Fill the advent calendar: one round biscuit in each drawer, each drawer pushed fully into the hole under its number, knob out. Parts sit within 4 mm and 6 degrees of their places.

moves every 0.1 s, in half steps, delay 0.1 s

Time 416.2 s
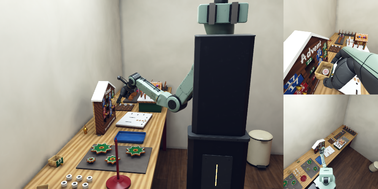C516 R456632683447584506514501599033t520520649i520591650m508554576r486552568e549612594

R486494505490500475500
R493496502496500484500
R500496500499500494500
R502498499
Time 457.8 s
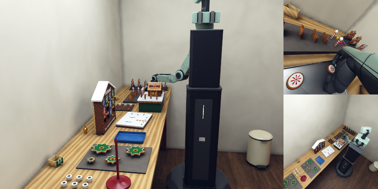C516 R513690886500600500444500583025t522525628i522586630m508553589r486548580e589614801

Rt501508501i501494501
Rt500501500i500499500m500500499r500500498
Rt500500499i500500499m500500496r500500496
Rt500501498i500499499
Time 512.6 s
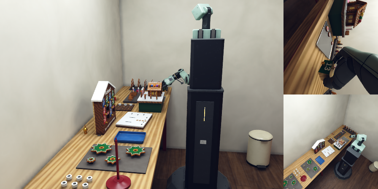C516 R554671908441564549436500423034t520520649i519592650m508555575r486551567e615629821

R500540498501498502500
R500538500
R500528500
R500518500
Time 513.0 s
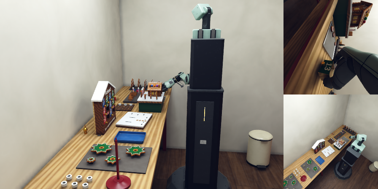C516 R554679908439563548438499422034t520520649i519592650m508555575r486551567e616628822

R500510498
hold
R500500500
hold
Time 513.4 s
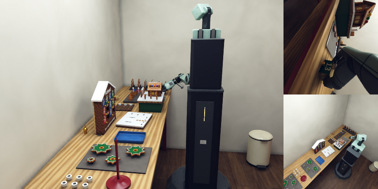C516 R554682908439563548437499422034t520520649i519592650m508555575r486551567e616628823

Rt500515498
Rt500510499i501492500m500499501
Rt500498502i501503502m500499504r500500502
Rt500482502i500520502m500498509r500498506
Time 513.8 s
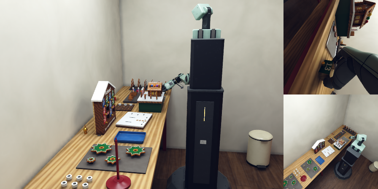C516 R553682908439563548437499422034t520520649i519593650m508554576r486551567e615628823

Rt500471499i500531498m500499510r500499506
Rt501477498r500497509
Rt500484497i500514497m500500506r500499508
Rt500492498
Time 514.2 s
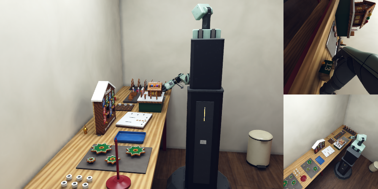C516 R553682908439563548437499422075t520494649i519623649m508553586r487549576e615628823

Rr500500502
hold
Rt500499500
hold
R500494500
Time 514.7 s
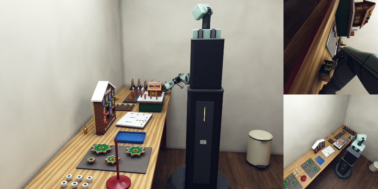C516 R553682908439563548437499422082t520487647i519624649m508552590r487548580e615628823

R500484500
R500472498
R500458498
R495458497499502498500t500503501i500496501
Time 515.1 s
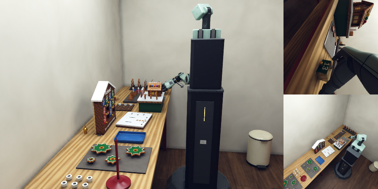C516 R554678908439563548437500422082t520487648i519624649m508552590r487548580e616629822

R485470486495502495500t500506501i500493501
R472484472490504489500t500509501i500491501
R457492458485508484500t500511500i500493499
R445498447482510479500t500511500
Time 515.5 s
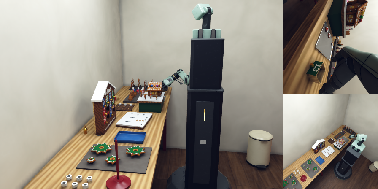C516 R551672905444568547436500423070t520493649i519612652m508552590r487548580e613631819

R440502442479510476500t500511500
R436502441477510478500t500510500i500498499
R437504439477510478500t500510496i500493500
R439504440477510478500t500510489i500490496
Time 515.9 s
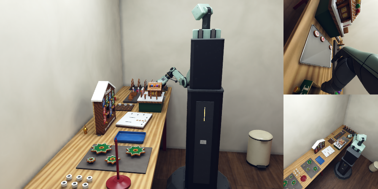C516 R538672892460583539430500429055t520507649i520609650m508552590r487548580e605634813

R438500442477510478500t501510484i500489490
R438498442476510480500i501490485
R438498442474510479500t501505490i502491485
R440496442474510479500t501505495i501497492
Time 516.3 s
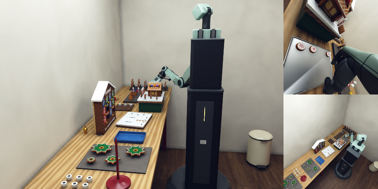C516 R525673878479594525424500435034t521520634i520594640m508552590r487548580e594633811

R440496444474510481500i501497496
R445500447475510484500i500500501
R453502456481508487500t500498500i500500499
R468510470486506490500t500497502i500501500
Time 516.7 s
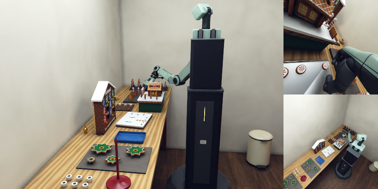C516 R512673864495600507419500441027t522525629i522589631m508552590r487548580e584627811

R483522484t500501501i501497498m500500499r500500499
R494528492496500499500t500500499i500500499m499500500r500500501
R499526498498500500500t500501499i500499500r500501500
R500518500t500504498i500496499m500500498r500500498
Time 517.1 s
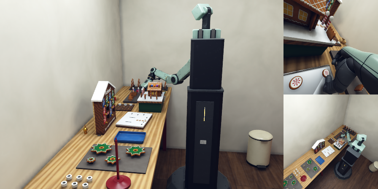C516 R508678859500600500418500443027t522524630i522588630m508552589r487548579e580625811

Rt500501500i500499500m500500501r500500499
Rm500500501r500499501
hold
Rr500500501
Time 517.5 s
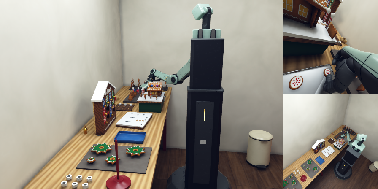C516 R508680859500600500417500444025t522525629i522587630m508552590r487548579e580625811

R500504502
R500508502
R498514501
R497524503
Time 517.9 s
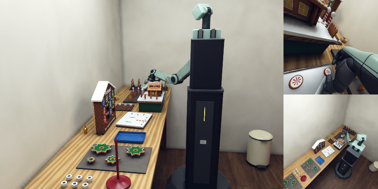C516 R508681860500600500417500444026t522525629i522587630m508552590r487548580e580625811

R497532503
R497534503501500502500
R500528502
R502518500
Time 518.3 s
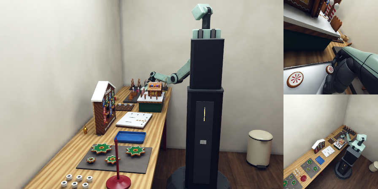C516 R507688860500600500417500444026t522525629i522587630m508552590r487548580e579624812

R500508500
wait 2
Rt500502500i500499501
Rt500506500i500495501
Rt501509500i501492501
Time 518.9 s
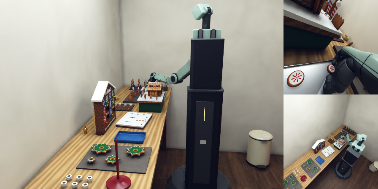C516 R507690860499600500417499444025t522525629i522587630m508552590r487548580e579624812

Rt500506500i500496500
Rt500501499m500500498r500500498
Ri500500499m500499496r500500496
Rt500500499i500498500
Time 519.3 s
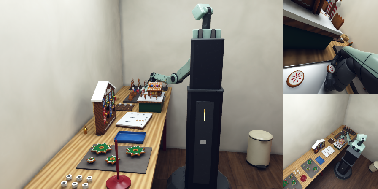C516 R507690860499600500417499444016t522532629i523582630m508552589r487548580e579624812

Rm501500496r500500496
Rt500502500m501500496r500500497
Ri500498500m500500496r500500497
Rt500503500m500500497r500501497
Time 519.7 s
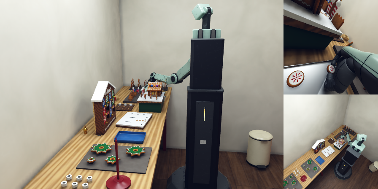C516 R507690860499600500417499444016t522531628i523581630m508552584r487548574e579624812

Ri500497500m500501498
Rm500501498r500502498
R502500500
R502496500
